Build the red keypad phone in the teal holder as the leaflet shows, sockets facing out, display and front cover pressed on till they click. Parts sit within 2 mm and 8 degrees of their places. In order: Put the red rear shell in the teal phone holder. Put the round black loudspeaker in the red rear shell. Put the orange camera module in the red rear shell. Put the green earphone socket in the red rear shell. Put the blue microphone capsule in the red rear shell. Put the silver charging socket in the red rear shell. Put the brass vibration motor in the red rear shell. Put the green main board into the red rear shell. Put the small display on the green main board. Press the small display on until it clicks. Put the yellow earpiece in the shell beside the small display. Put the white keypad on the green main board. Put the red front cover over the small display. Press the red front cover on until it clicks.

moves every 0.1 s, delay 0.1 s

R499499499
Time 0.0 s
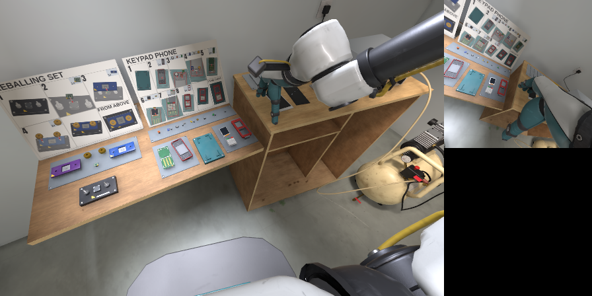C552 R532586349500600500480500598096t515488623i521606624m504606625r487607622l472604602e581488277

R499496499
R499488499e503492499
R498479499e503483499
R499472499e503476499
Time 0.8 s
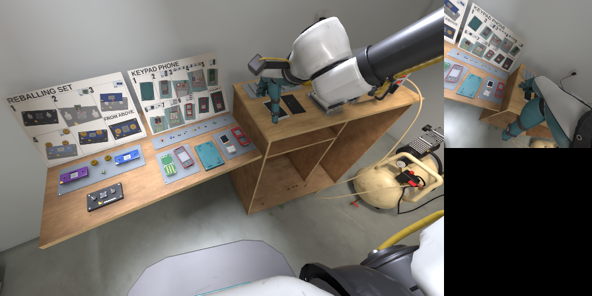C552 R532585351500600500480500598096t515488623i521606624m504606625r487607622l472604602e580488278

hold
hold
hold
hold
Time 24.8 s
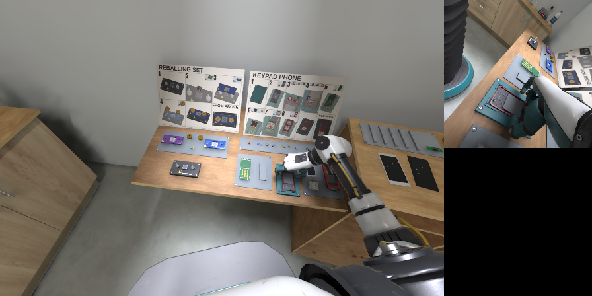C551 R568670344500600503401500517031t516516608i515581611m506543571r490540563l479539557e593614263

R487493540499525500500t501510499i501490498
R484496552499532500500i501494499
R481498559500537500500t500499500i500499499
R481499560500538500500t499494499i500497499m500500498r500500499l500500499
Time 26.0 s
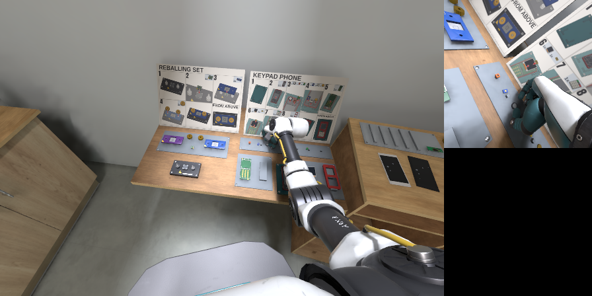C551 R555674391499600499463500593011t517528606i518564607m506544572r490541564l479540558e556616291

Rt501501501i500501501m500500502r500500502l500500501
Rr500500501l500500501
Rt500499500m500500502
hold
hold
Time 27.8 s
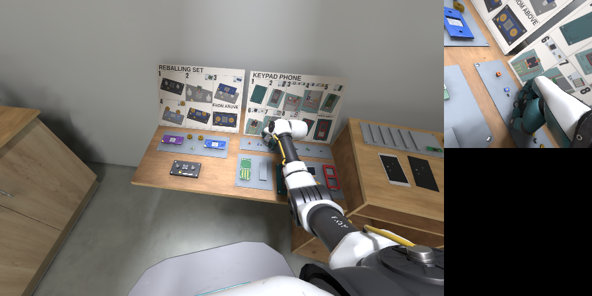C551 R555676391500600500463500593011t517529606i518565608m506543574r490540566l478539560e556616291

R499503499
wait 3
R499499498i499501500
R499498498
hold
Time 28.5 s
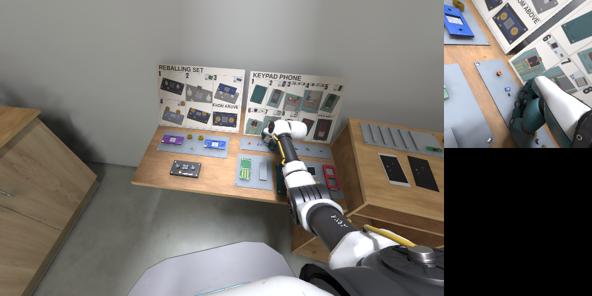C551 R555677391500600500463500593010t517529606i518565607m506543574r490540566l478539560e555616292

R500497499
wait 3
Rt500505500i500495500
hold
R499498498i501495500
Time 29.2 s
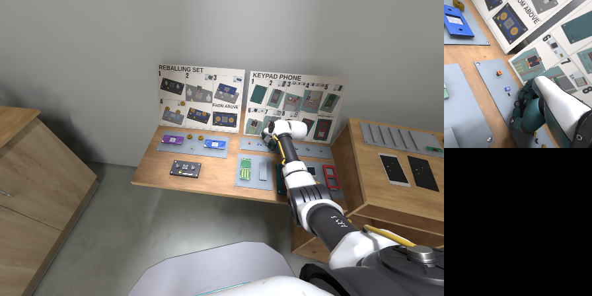C551 R555677391500600500463500593008t517531606i518563608m506543574r490540566l478539560e555616291

Ri501495500
Rt500501500i501495500
Rt500497500i500499500
Rt501500499i500499499m500500498r500500498l501500498
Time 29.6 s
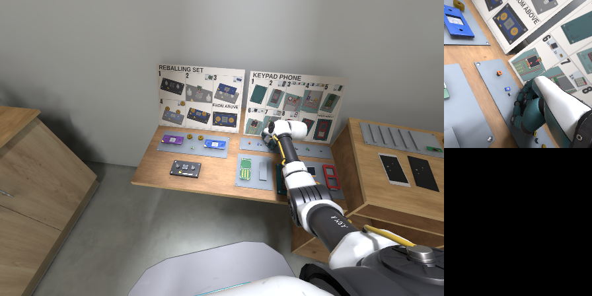C551 R555677391500600500463500593004t517532607i519559608m506543574r490540566l478539560e555616291

Rm500500497r500500497
Rt500503499i500498499m500500497r500500497l500500497
Rm500500497r500500497
R499498499i500497499m500500497l500500498
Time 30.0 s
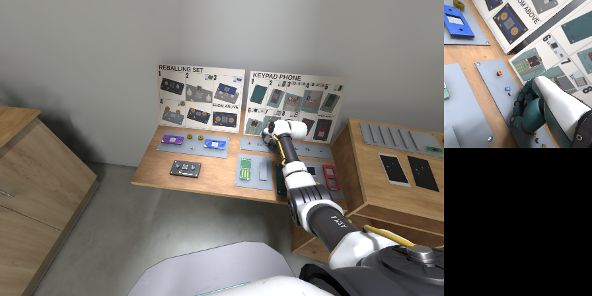C551 R555677391500600500463500593004t518532606i518559608m506543571r490540563l479539557e555616291

Rr500501498l500501498
hold
hold
R499496499
R499493498
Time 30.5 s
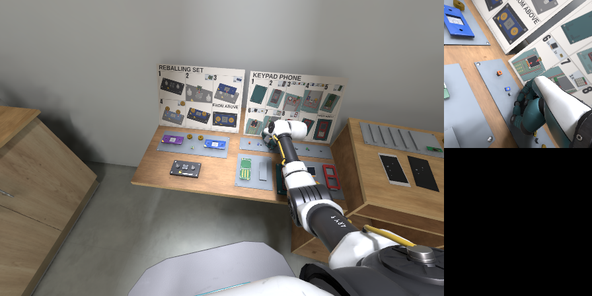C551 R555677391500600500463500593003t518533607i518559608m506543569r490541561l478540555e555616291

R501486495501498500500
R503481489500496500500
R508479476500491500500
R512481462500486500500
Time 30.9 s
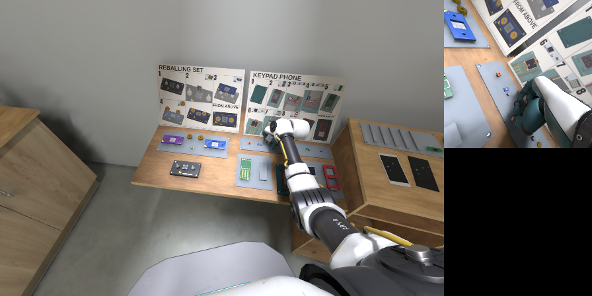C552 R556673389500600500460500592003t518533607i518559608m506543569r490541561l478540555e558617288

R516488449500480500500
R518494442500477500500
R519498441499477500500
R517499446499479500500
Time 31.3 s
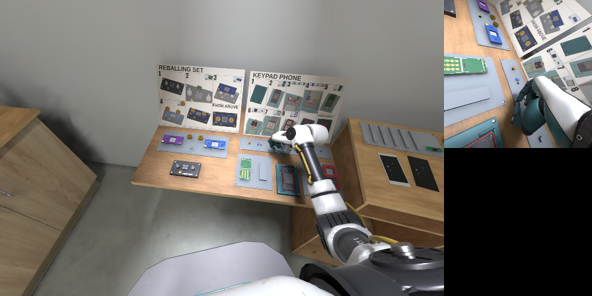C551 R562668371501600501439500579003t518533606i518559608m506543569r490541561l478540555e574621273

R512500459499483501500
R507503473499489501500
R503508487499495501500
R501512495
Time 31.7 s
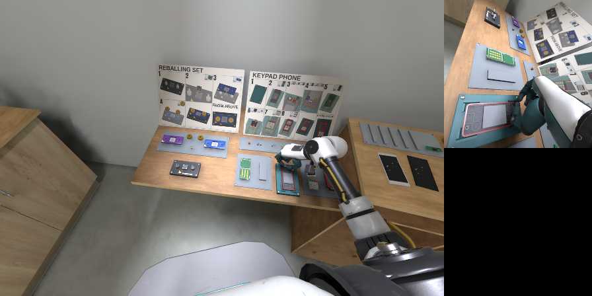C551 R567668354500600500422500563003t518533606i518559608m506543569r490541561l478540555e590617262

R499510500
R499506501
hold
hold
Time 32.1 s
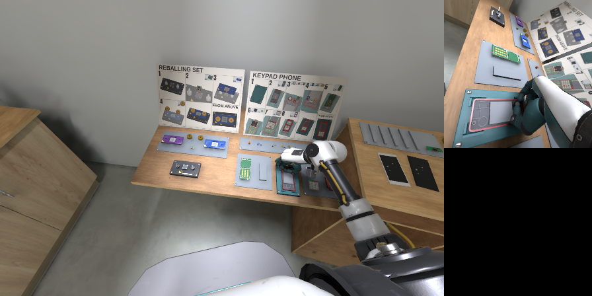C551 R567673353500600500421500562003t518533606i518559608m506543569r490541561l478540555e589618261

R499498499
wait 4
R499499500
R499499501
hold
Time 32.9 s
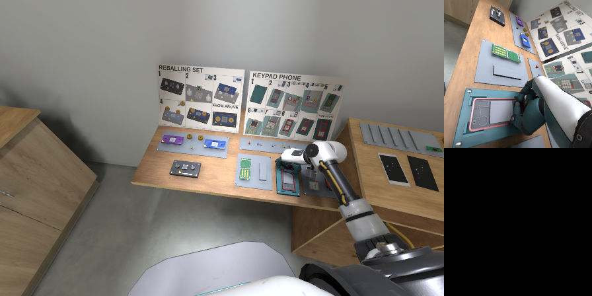C551 R567673353500600500421500562003t518533606i518559608m506543569r490541561l478540555e589618261

hold
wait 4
Rt499501499i500498499
Rt500501500i500499500
Rt500498500i500502500
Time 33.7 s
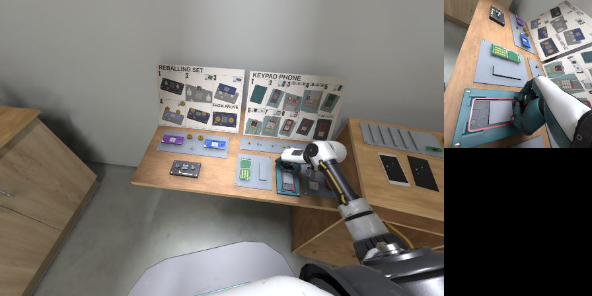C551 R567673353500600500421500562003t518533606i518559608m506543569r490541561l478540555e588618261

Rt500496501i499503500
Rt500497500i499504500m500500501r500500501
Rt500499500i500503500m500500502r500500502l500500502
Rt500501499m500499503r500499503
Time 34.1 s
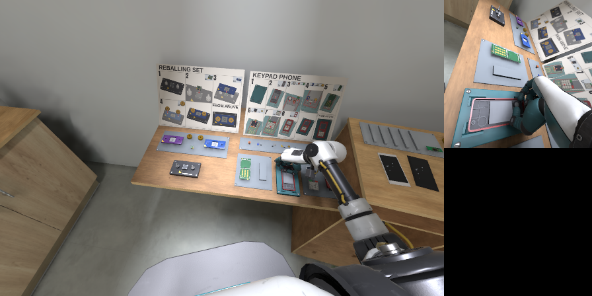C551 R567673353500600500421500562008t517530607i518562608m506543569r490541561l478540555e588618261

Rm500499503r500499503
Rm500501503r500500502l500500502
Rr500500502
Rm500501502
R499498499l501499501
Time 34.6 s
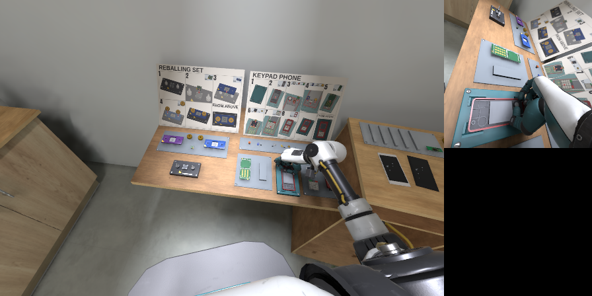C551 R567673353500600500421500562008t518531606i518563608m506544574r490540566l478540558e588618261

R499496499l501499501
R498492500
R494487506501504500500
R488485513501510500500i500499499
R477488526500520500500t500502499i500497498m500500498r500500499l500500499
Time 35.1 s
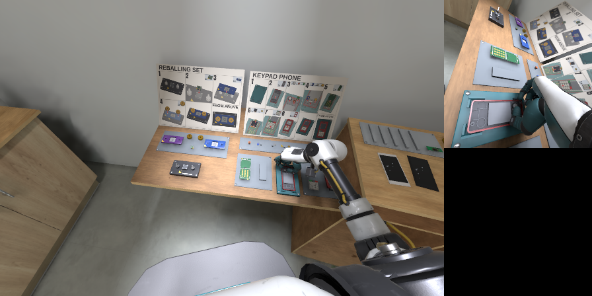C551 R567671354500600500423500563008t518531606i518563608m506544574r490540566l479539559e589618261

R466494538500529500500t500500501i500499500m499500500r499500500l500500501
R458497548500535499500t500502500i500498500m500500499r500500499l500500499
R455498551500538499500t500500501i500500501m500500501r500500501l500500501
R454498552500539499500
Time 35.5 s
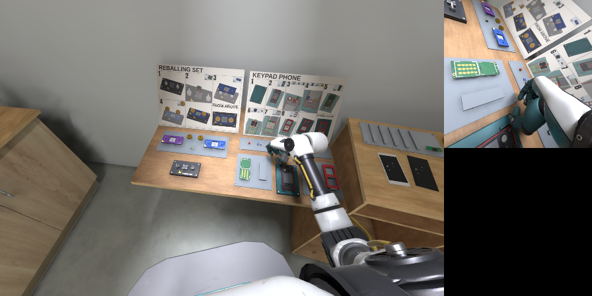C551 R555668368499600500450500587006t518531606i518562608m506543573r490540566l479539559e569625269

R456499550500538499500
R462499542501532499500
R470501532501525499500
R481507518501515499500
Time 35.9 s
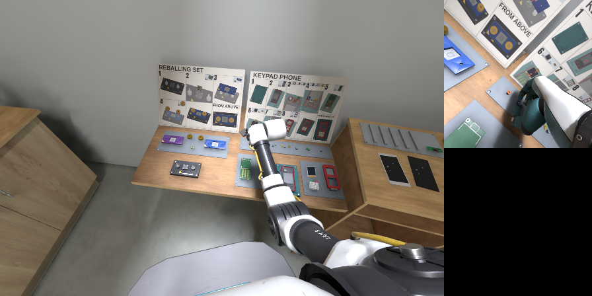C551 R539668387499600499499501600006t518532607i518562608m506543574r490540566l479539560e541622284

R491511508501507499500
R498512501
R500506500
hold
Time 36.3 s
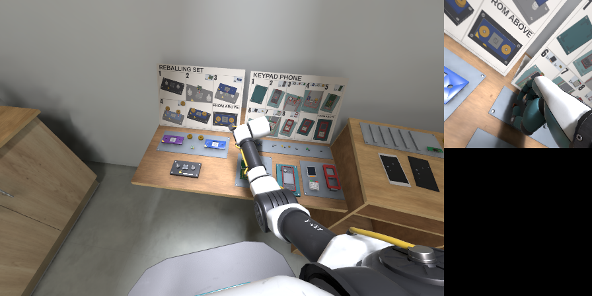C551 R534672393500600500513500599006t518532607i518562608m506543574r490540566l479539560e534618289

hold
R499499498
hold
hold
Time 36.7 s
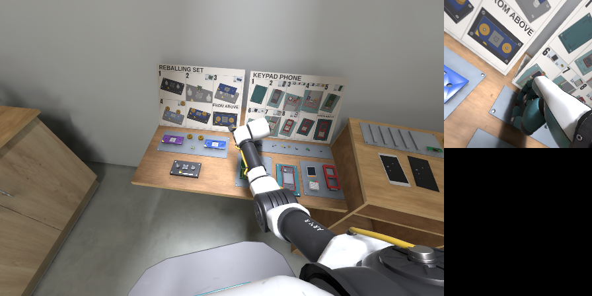C551 R534673393500600500513500599006t518532607i518562608m506543574r490540566l479539560e534618289

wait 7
R500499499
R500500499
R500501499
R499501499
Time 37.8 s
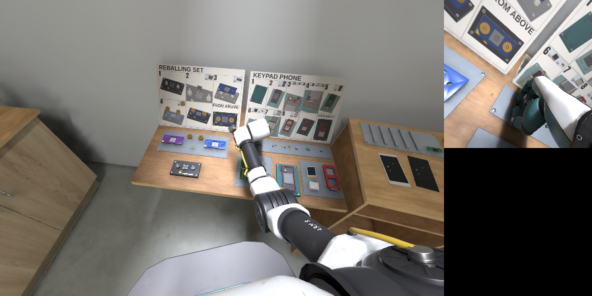C551 R534674393500600500513500599006t518532607i518562608m506543574r490540566l479539560e534618289

hold
R499499499
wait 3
Rt500505500i500495500
hold
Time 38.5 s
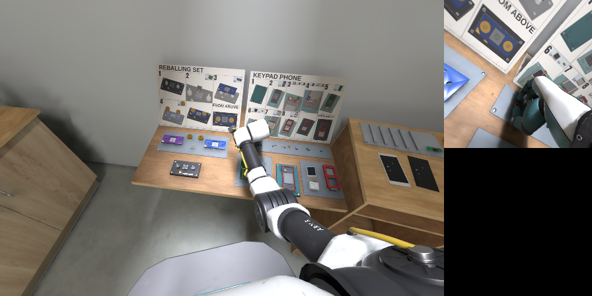C551 R534675393500600500513500599006t518532607i518562608m506543574r490540566l479539560e534618289

Ri501495500
Ri501495500
Rt500499500i500497500
Rt500499498i500498498m500500499r500500499l500500499
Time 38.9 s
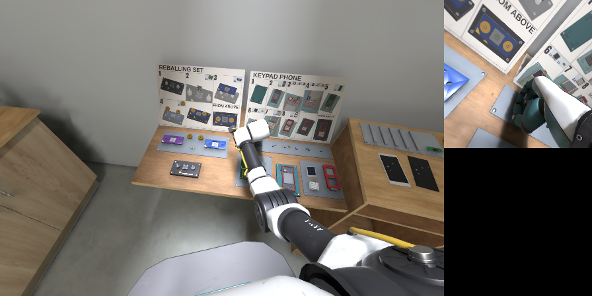C551 R534674393500600500513500599000t518536607i519556609m506543574r490540566l479539560e534618289

Rt500500498m500500497r500500497l500500497
Rt500503498i500497498
Rm500500497r500500497l501500497
Rm500500497r500501498
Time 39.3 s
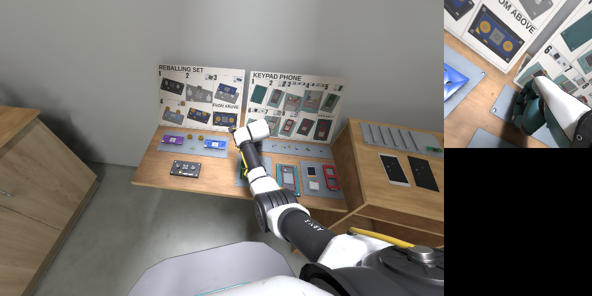C551 R534675393500600500513500599000t517535606i519555608m506544571r490540564l478539557e534618289

Rr500501498l500501498
Rr500501498
R499496498
R500492498
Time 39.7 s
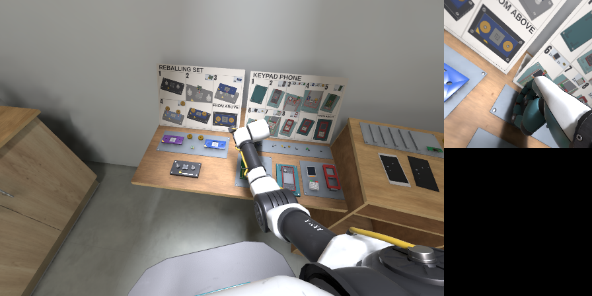C551 R534675393500600500513500599000t517535606i519555608m506544569r490541561l478540555e534618289

R502486495
R507482490500501500500
R518484479
R529489467500502500500
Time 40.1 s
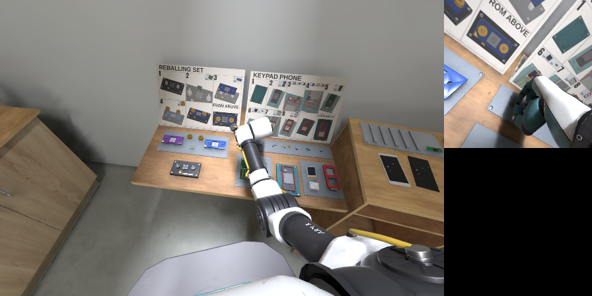C551 R536669390500600500514500599000t517535606i519555608m506544569r490541561l478540555e535620287

R538494457
R542497453500502500500
R544498451500502500500
R544499451499502500500
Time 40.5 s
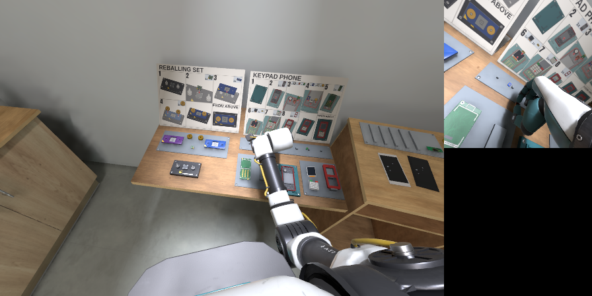C551 R552668373500600501516499599000t517535606i519555608m506544569r490541561l478540555e547628272

R543499453499502500500
R540499456
R529500467500501500500
R519502478
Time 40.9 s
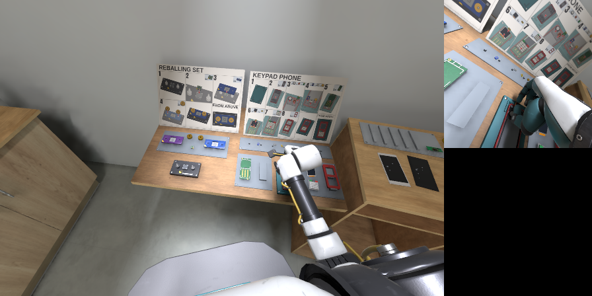C551 R569668355500600500518499598000t517535606i519555608m506544569r490541561l478540555e568630253

R508508489
R502512496
R499511500
R499506501
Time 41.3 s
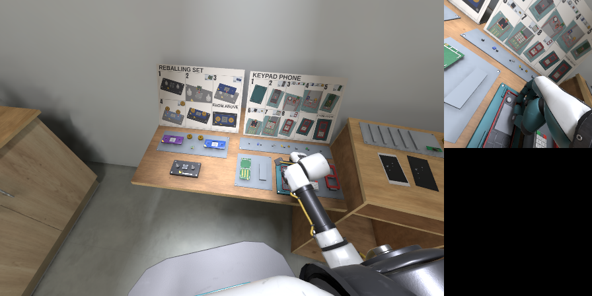C551 R572672351500600500519500598000t517535606i519555608m506544569r490541561l478540555e575628247

hold
hold
Rt501503499
R499499500
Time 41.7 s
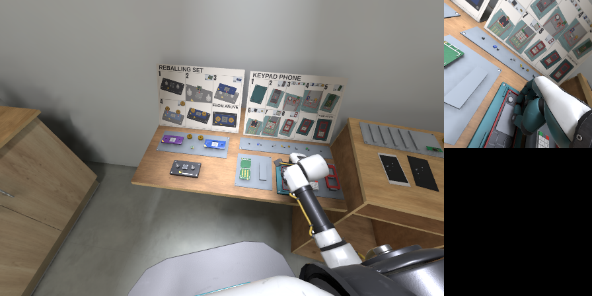C551 R572673351500600500519500598000t517535606i519555608m506544569r490541561l478540555e575628247

hold
R499499500
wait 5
R499499500
hold
hold
hold
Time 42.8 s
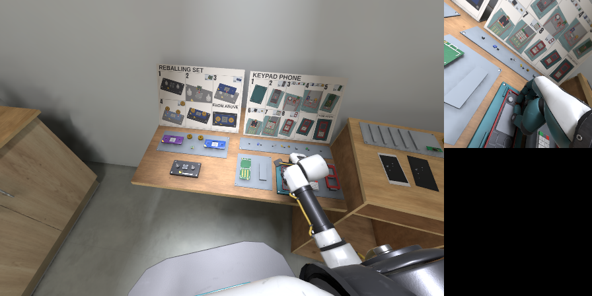C551 R572673351500600500519500598000t518535606i519555608m506544569r490541561l478540555e574628247

R499499501
hold
R499499501500499500500
hold
R499499500
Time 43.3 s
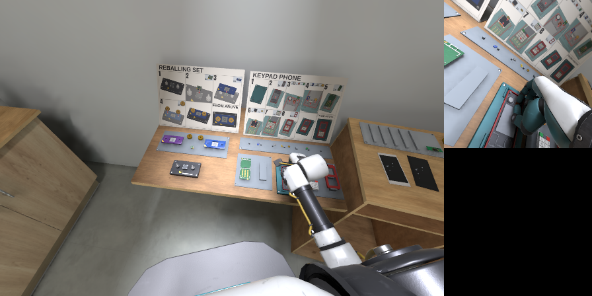C551 R572673352500600500518500598000t518535606i519555608m506544569r490541561l478540555e574628247

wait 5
Rt500501500i500499500
Rt501500500i500499500
Rt500498500i500502500
Rt500497500i500503499
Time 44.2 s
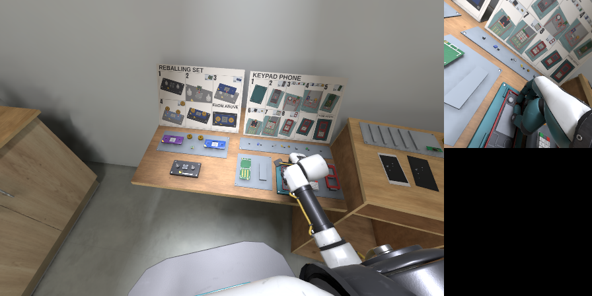C551 R572673352500600500518500598000t518534607i519555608m506544569r490541561l478540555e574628247

Rt499498500i499505500m500500501r500500501
Rt499501500m500500502r500500502l500500502
Rm500499503r500499503
Rt500501500m500499503r500499503
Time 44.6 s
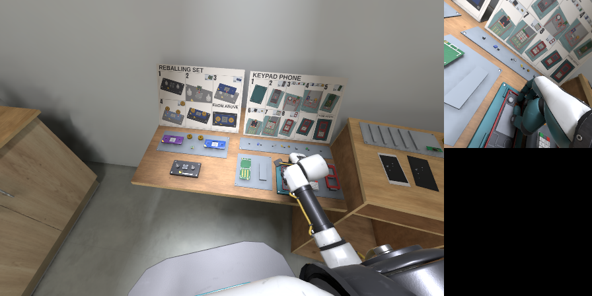C551 R572673352500600500518500598004t517533607i518560608m506543570r490541562l478540556e574628247

Rm500500502r500500502l500500502
Rm500500502r500500502
Rm500501502
Rl501499502
R499496500
R499493500
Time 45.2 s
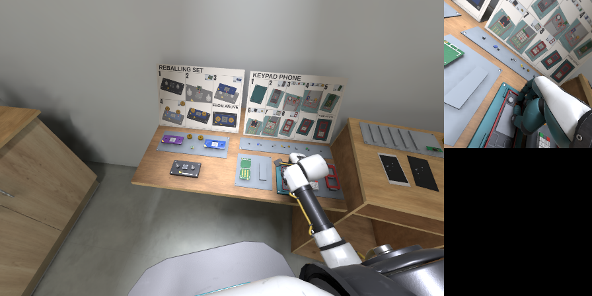C551 R572673352500600500518500598004t517533607i518561608m506543574r490540566l479540559e574628247

R503488504500501500500
R508485510499504500500t500497500i500503500
R518487522499509500500
R527492533500514500500
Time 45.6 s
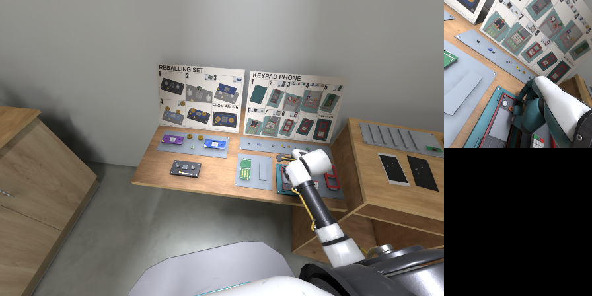C551 R575669354500600500522500598006t517532607i518562608m506543574r490540566l479539560e576627250

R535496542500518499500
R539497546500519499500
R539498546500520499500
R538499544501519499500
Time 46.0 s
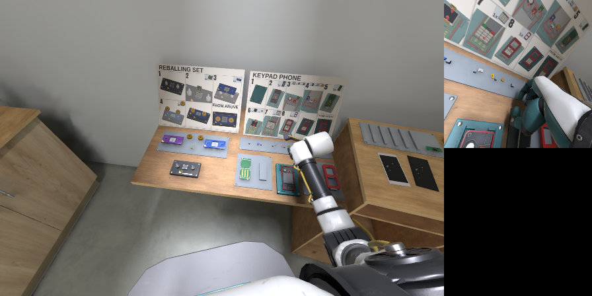C551 R590668371500600499545501589008t517531607i518563608m506544574r490540566l479539560e574624266

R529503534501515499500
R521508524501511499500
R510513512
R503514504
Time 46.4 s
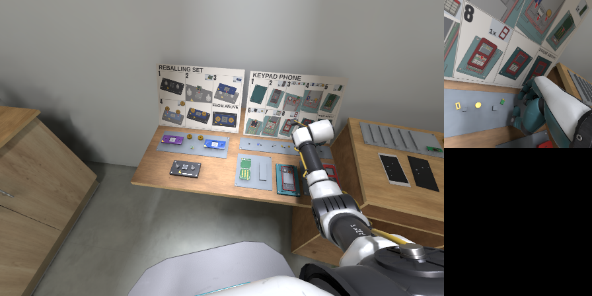C551 R601671384499600500562501579008t517531607i518563608m506544574r490540566l479539560e569616284

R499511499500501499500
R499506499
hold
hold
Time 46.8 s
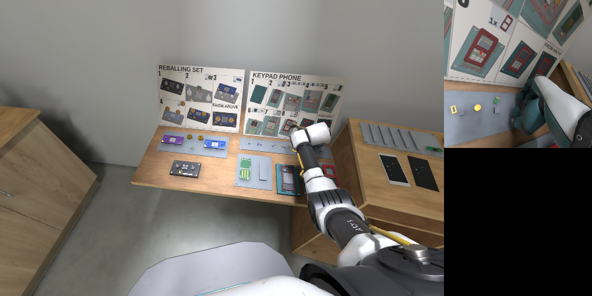C551 R601675385500600499563500578008t517531607i518563608m506544574r490540566l479539560e567615288

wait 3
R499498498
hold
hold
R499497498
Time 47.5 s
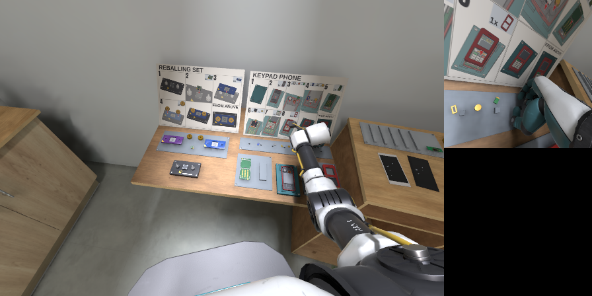C551 R601675385500600499563500578008t517531607i518563608m506544574r490540566l479539560e567615288

hold
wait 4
R500496499
R499493499
R494487501500502501500
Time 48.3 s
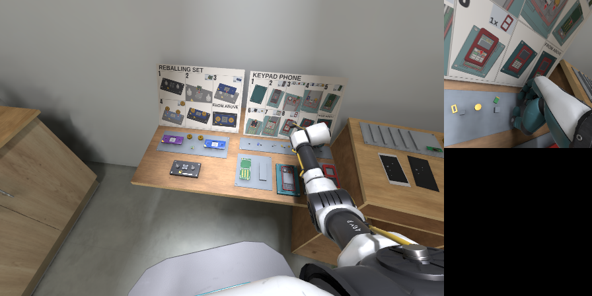C551 R601675385500600499563500578008t517531607i518563608m506544574r490540566l479539560e567615287

R487482504498505502500
R476482509497509504500
R470487512496512504500
R475497509497510503500
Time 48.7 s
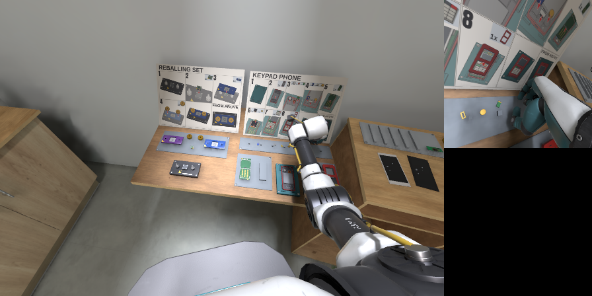C551 R596669387497600498568504574008t517531607i518563608m506544574r490540566l479539560e564614291

R485506505498506502500
R495513500
R499513499
R500510498
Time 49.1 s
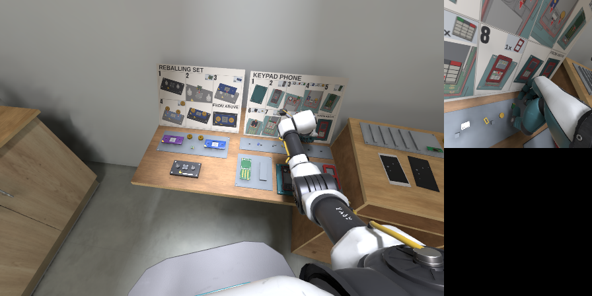C552 R590671389493600495574509566008t517531607i518563608m506544574r490540566l479539560e558610296

R499504499500500500500
R498500500
R498499499
hold
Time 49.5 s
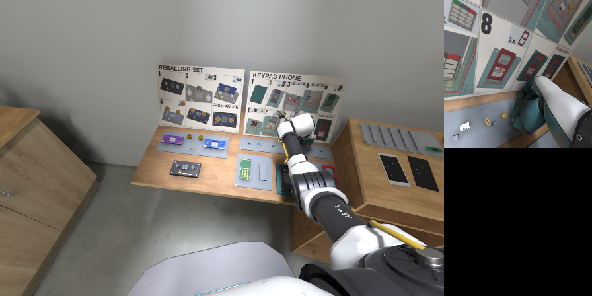C551 R589675390493600494574509566008t517531607i518563608m506544574r490540566l479539560e557609298

R500498498
hold
hold
hold
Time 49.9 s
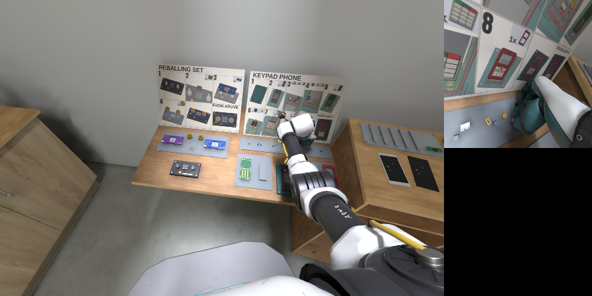C551 R590675389493600494574509566008t517531607i518563608m506544574r490540566l479539560e557609298

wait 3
R499499498
R499501498
R499502498
R499501499
hold
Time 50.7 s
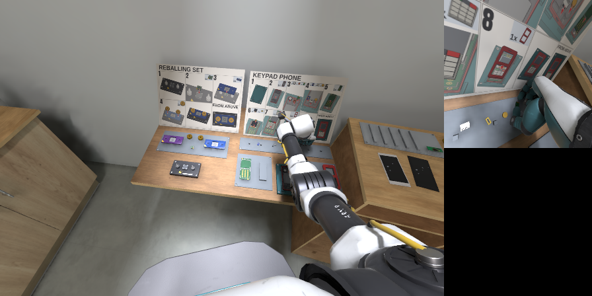C551 R590676389493600494574509566008t517531607i518563608m506544574r490540566l479539560e557609298

hold
hold
Rt500505500i500495500
hold
Ri500495500
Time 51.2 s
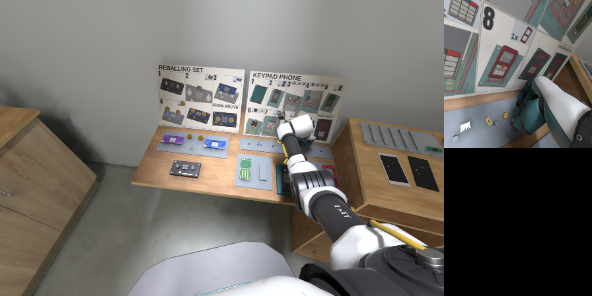C551 R589676389493600494574509566007t517531607i518563608m506544574r490540566l479539560e557609298

Ri501494500
Rt500497499i500499499
Rt501500498i501498498m500500498r500500499l500500498
Ri500499498m500500497r500500497
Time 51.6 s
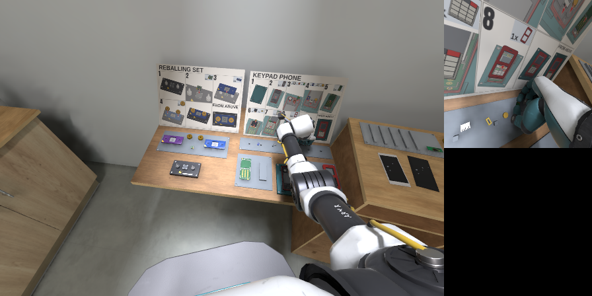C551 R590676389493600494574509566002t517533607i518557609m506544574r490540566l479539560e557609298

Rt500502499i500497499m500500497l500500497
Rm500500497r500500497
Rm500500497r500501498l500501498
hold
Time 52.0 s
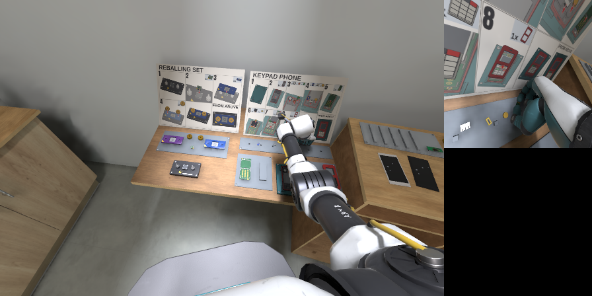C551 R590676389493600494574509566002t518534606i518558608m507544571r491540563l479539557e557609298

Rr499501499
R499496499
R499493498
R498487496500499499500
